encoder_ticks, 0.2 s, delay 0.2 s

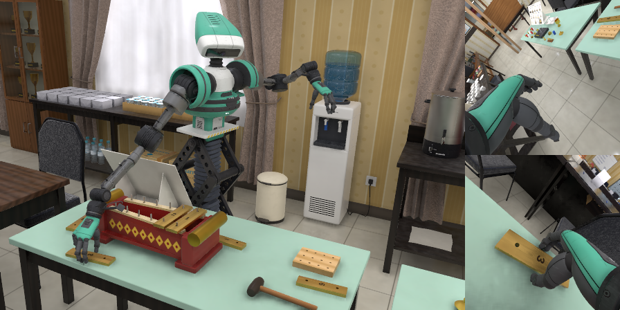R joints -11 40 63 31 41 -30 -14, 68 -816 14, 1 0 -100, 29 -96 1, 58, tips 15 10 124, 24 83 125, 7 85 125, -10 41 66, -21 39 60. L joints 37 77 -16 122 77 -79 23, 437 300 452, -1 0 -100, -97 24 1, 96, tips 15 12 123, 21 -106 124, 4 -106 125, -13 -107 122, -28 -104 102. Torso joints 363. Base. Camera 1282 -1667 867, -54 78 -30, 81 58 4
1928,2508,2762,2399,2514,1710,1889,58,15,10,124,24,83,125,7,85,125,-10,41,66,-21,39,60,2467,2921,1865,3438,2921,1152,2305,96,15,12,123,21,-106,124,4,-106,125,-13,-107,122,-28,-104,102,363,0,0,2048

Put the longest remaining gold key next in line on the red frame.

1925,2504,2763,2406,2512,1708,1894,45,15,17,124,24,75,125,7,77,125,-10,41,65,-21,39,60,2468,2921,1865,3438,2921,1152,2305,96,15,12,123,21,-106,124,4,-106,125,-13,-107,122,-28,-104,102,363,0,0,2048
